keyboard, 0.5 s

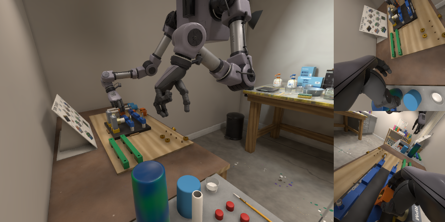R -339 336 1072, 13 99 8, 53 0 -85, 37, tips 15 20 124, 23 74 125, 5 71 125, -12 43 56, -28 40 51. L 18 168 493, 16 93 -34, 87 -30 -40, 65, tips 15 -7 125, 24 -86 125, 5 -87 125, -11 -40 66, -27 -37 60. Base. Camera 466, -2 32 95, 100 5 0

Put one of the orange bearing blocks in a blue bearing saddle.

R> d5 f3 w3 k4 j7 x15
